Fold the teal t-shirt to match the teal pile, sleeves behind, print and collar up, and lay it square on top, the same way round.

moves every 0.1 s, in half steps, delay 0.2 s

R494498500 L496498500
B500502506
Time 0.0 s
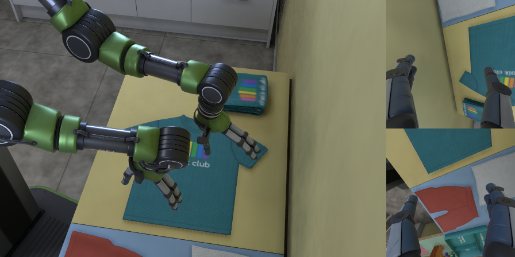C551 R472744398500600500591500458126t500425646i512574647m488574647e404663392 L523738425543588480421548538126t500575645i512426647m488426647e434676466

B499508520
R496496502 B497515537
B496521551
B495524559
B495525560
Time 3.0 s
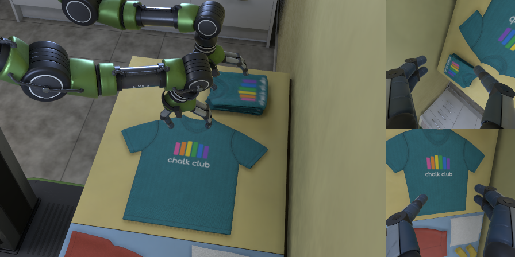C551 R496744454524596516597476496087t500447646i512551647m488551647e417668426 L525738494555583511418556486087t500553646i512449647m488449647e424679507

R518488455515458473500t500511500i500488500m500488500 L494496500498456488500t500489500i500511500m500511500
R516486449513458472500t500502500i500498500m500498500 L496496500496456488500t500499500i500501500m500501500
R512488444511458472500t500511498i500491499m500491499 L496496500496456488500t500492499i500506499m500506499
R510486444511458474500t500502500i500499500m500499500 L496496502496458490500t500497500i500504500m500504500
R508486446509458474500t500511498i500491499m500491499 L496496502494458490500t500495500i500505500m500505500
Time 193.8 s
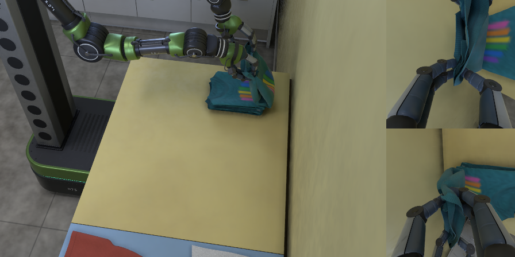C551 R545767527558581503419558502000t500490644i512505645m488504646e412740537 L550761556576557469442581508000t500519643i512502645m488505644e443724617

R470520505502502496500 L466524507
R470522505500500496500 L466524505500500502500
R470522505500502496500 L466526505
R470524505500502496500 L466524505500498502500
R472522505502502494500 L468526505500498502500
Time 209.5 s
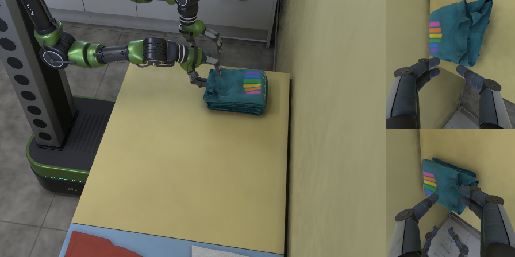C551 R514773528556583509419556483037t500470646i512524646m488524646e385749539 L516772561562575477425565511030t500521644i512473646m488473646e426737622

R514530501502492496500t500511498i500495499m500495499 L510530496506510496500i500498501
R512530500502492496500t500500501i500505501m500505501 L510530496506510496500
R512532500502490496500 L510530496506512498500
R510532500502490496500 L508532498506512498500
R510532502502490496500t500499501 L508532498506510498500
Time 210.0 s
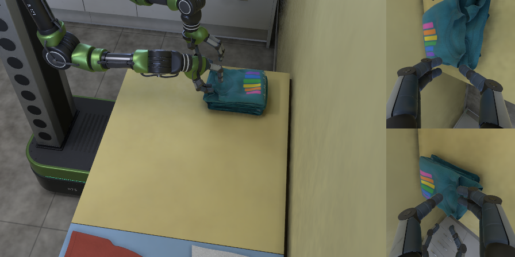C551 R517780528557581514422559478031t500475645i512523646m488523646e388749538 L518779560561575475427566519032t500525645i512476646m488476646e428736621

R510532504502490496500 L506532498506510498500
R508534504502490496500 L506532498506510498500
R506532506502492498500 L506530498506510498500
R502522504 L504522500504508498500
hold
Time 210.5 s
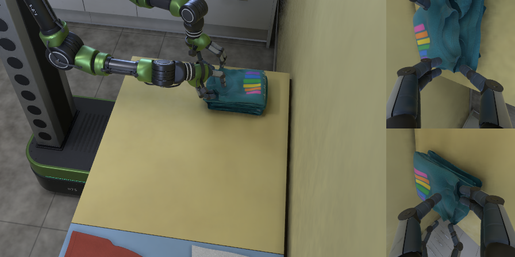C551 R520786529558579519425561474034t500474646i512525646m488525646e390748536 L520786559560575474430566527033t500526645i512476646m488476646e429735620

R500502502500498498500
R498500502
hold
hold
hold
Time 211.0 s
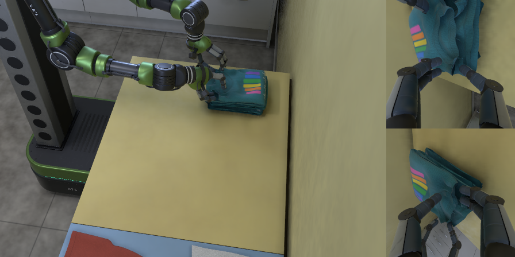C551 R520789529558579521426562473034t500474646i512525646m488525646e391748536 L521788559560575474431566530033t500526645i512476646m488476646e429734620

R502502502 L502502500
R504506504 L504504498
R508508504 L508506496
R508506504 L508504496
R508506504 L510502496
R510504506 L510500496
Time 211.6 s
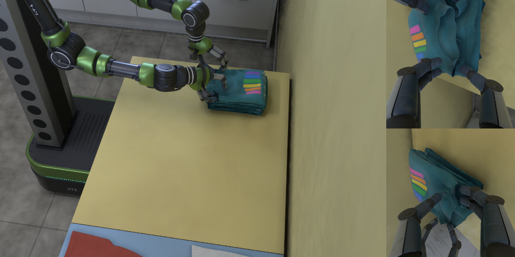C551 R521790529558579521426562473034t500474646i512525646m488525646e393748536 L522789558560575474431566530033t500526645i512476646m488476646e431733619

R512504506 L512500496
R512502506 L512500496
R510502504
Ri500500501m500502501
hold
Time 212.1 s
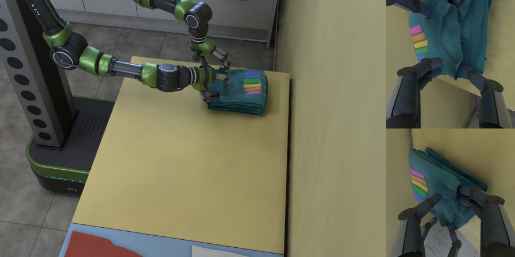C551 R523790530558579521426561473033t500474646i512525646m488524646e395747535 L524789557560575474431566530033t500526645i512476646m488476646e433731618

Rm500503501
hold
Ri500501500
Rt500503500i500496500m500499501 Lt500497500i500502500m500502500
Rt500505500i500494500m500497501 Lt500496500i500504500m500504500
Rt500505500m500496501 Lt500496500
Rt500505500i500494500m500496500 Lt500496500i500504500m500504500
Rt500505500i500494500m500495500 Lt500496500i500504500m500504500
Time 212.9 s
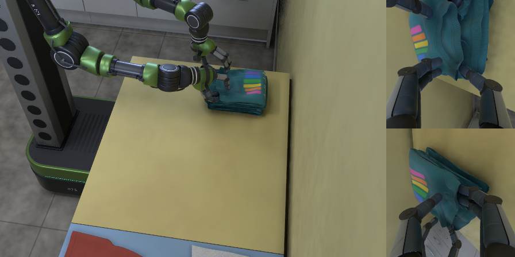C551 R524791530558579521426561473026t500477646i512521647m488521646e395747535 L525789557560575474431566530028t500523645i512478646m488478646e433731618

Rt500505500i500494500m500495500 Lt500496500i500504500
Rt500505500i500494500m500495500 Lt500496500i500504500m500504500
Rt500505500i500494500m500495500 Lt500496500i500504500m500504500
Rt500505500i500494500m500495500 Lt500496500i500504500
Rt500505500i500494499m500495500 Lt500496500i500504500m500504500
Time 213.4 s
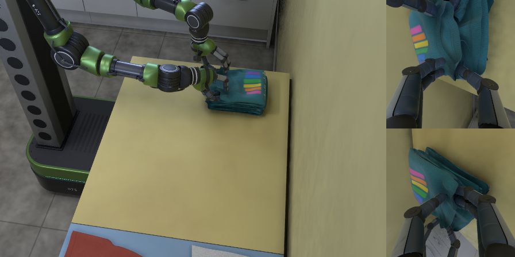C551 R524791530558579521426562473012t500485646i512513647m488514646e395747535 L525789557560575474431566530016t500517645i512484646m488483646e433731618

Rt500505500i500494499m500495500 Lt500496500i500504500m500504500
Rt500505500i500494500m500495500 Lt500496500i500504500
Rt500505500i500495500m500495500 Lt500496500i500504500m500504500
R498498502t500506500i500495500m500495500 Lt500496500i500504500m500504500
Rt500507499i500495499m500494500 Lt500496500i500504500m500504500
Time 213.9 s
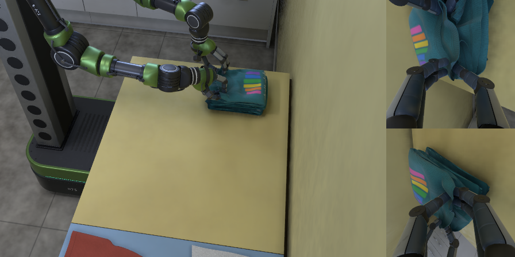C551 R524791530558579521426562473000t500491646i512505647m488508647e395747535 L525789557560575474431566530005t500511645i512489646m488488646e433731618

Rt500503499m500493500 Lt500495500i500504500m500504500
Rt500513494i500489495m500491496 Lt500495500i500504500m500504500
Rt500523488i500481491m500483491 Lt500494500i500505500m500505500
Rt500530481i500475486m500478486 Lt500498499i500506499m500506499
Rm500478487 Li500507499m500507499
Li500507499m500508499
Ri500477487 Lt500486494i500509496m500508496
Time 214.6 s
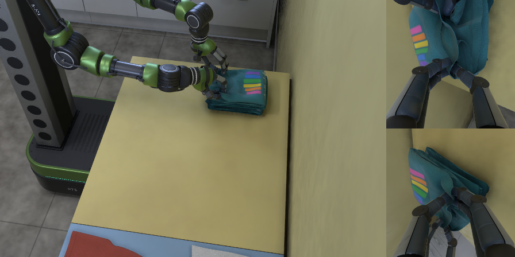C551 R524791530558579521426562473000t500494646i512503648m488504647e395747535 L525789557560575474431566530000t500509647i512494648m488493648e433731618

Lt500476488i500515491m500515491
Lt500468481i500521487m500521487
Lt500470482
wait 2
R496492502 L500494502
R494484502 L498486502
R492478502 L498480502
R490474502 L496476502
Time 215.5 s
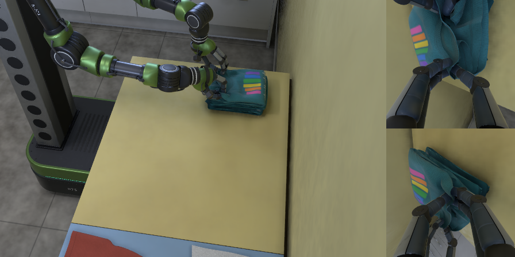C551 R523790530558579521426562473000t500494646i512503648m488504647e394747536 L525789557560575474431566530000t500506646i512495647m488494647e433731618

R488474502 L496476502
R488472502 L496476504
R486474503 L496478504
R486474503 L496476504
R484476501 L492478504
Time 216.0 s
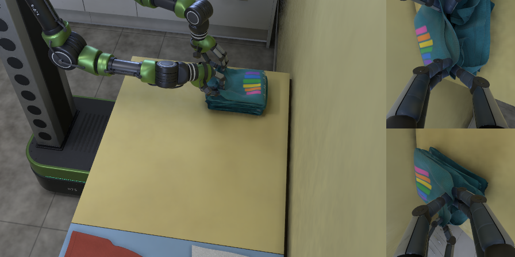C551 R522785530558579521426562473000t500494646i512503648m488504647e392748536 L524785557560575474431566530000t500506646i512495647m488494647e433732618

R484476501 L490478506
R484476501 L488478506
R482476501 L488478506
R484482501 L490482504
L494488504
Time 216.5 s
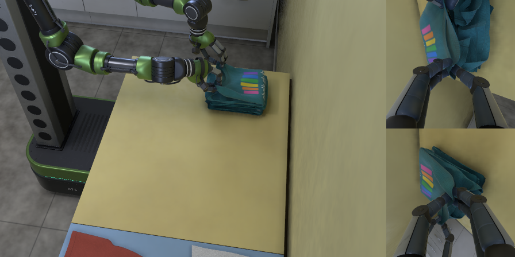C551 R519781530558579521426562473000t500494646i512503648m488504647e390748537 L523781558560575474431566530000t500506646i512495647m488494647e432733618

hold
hold
hold
hold
hold
R498496502
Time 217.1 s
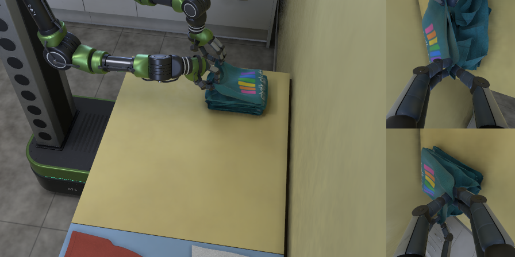C551 R517779530558579521426562473000t500494646i512503648m488504647e388749537 L522779558560575474431566530000t500506646i512495647m488494647e431733619

R498494500
hold
hold
R498498502
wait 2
R496506502 L496504502
R494512502 L494512502
R492518502 L492518504
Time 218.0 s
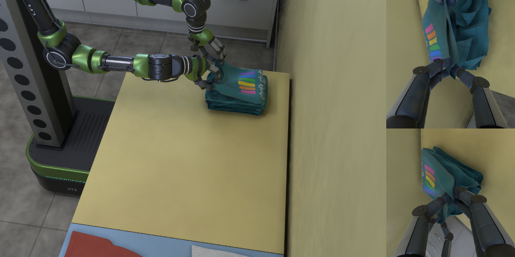C551 R517779530558579521426562473000t500494646i512503648m488504647e388749537 L522779558560575474431566530000t500506646i512495647m488494647e431733619

R490518502 L492518504
R490520502 L492520504
R492520502 L494520504
R494520502 L494520504
R494520504 L494520504
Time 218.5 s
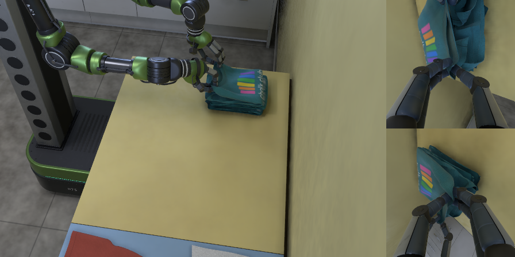C551 R516783530558579521426562473000t500494646i512503648m488504647e387749537 L521782559560575474431566530000t500506646i512495647m488494647e430734619

R494520502 L494518504
R494520504 L494518502
R494520502 L496518502
R494520502 L496518502
R496514502 L498514502
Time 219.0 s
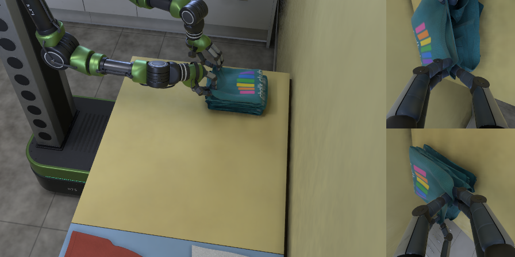C551 R515787530558579521426562473000t500494646i512503648m488504647e386749537 L520787559560575474431566530000t500506646i512495647m488494647e429735620

L498506502
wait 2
Rt500527483m500479488 Lt500472483m500521489
Rt500517489i500487492m500488493 Lt500482489i500512493m500512493
Rt500497497i500506498m500506498 Lt500502497i500495498m500495498
Rt500485499i500515499m500513499 Lt500517499i500483499m500484499
Rt500481500i500515499m500520500 Lt500520500i500481500m500482500
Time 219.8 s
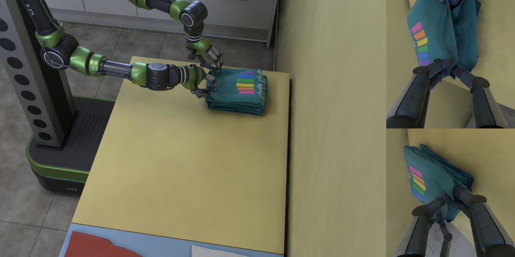C551 R514790530558579521426562473000t500494646i512504647m488504647e386749538 L520789559560575474431566530000t500506646i512494647m488493647e429735620

Rt500483501i500518501m500517501 Lt500517501m500485501
Rt500492501i500510501m500509501 Lt500507501i500493501m500494501
Rt500498501 Lt500501500i500499500
hold
Rt500501500
